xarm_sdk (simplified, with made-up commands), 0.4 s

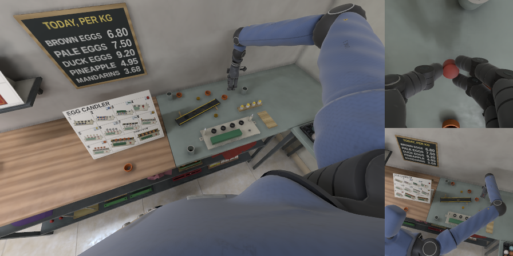R 898 -515 56, 1 -1 -100, -98 17 -1, 14, tips 0 -19 176, 15 18 177, -15 17 178. Base. Head -14 56. Camera 127 -26 790, 54 -13 -83, -25 -97 0
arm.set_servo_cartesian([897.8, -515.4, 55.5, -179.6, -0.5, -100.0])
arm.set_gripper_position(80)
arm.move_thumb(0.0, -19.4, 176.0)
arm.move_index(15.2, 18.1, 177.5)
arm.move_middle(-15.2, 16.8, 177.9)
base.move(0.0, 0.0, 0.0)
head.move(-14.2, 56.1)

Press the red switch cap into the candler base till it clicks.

arm.set_servo_cartesian([800.7, -488.2, 79.1, -180.5, -0.1, -95.9])
arm.set_gripper_position(0)
arm.move_thumb(0.0, -8.5, 171.6)
arm.move_index(15.2, 9.5, 174.2)
arm.move_middle(-15.2, 6.9, 174.5)
base.move(-0.1, 0.0, 0.0)
